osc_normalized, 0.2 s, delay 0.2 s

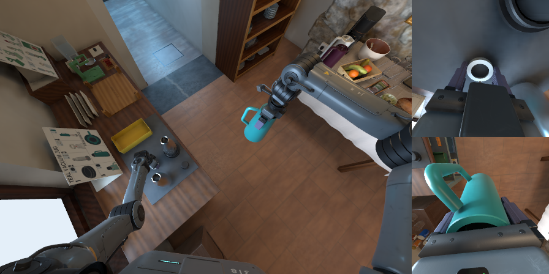R 566 -224 1286, 0 -1 -100, 80 -60 1, 90. L 373 381 864, 0 0 -100, -39 -92 0, 58. Base. Camera 216 6 1896, 36 4 -93, 11 -99 0

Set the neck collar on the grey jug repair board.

[0.000, 0.000, 0.000, 0.000, 0.000, 0.000, -0.70, 0.000, 0.000, 0.000, 0.000, 0.000, 0.000, -0.59, 0.000, 0.000, 0.000]
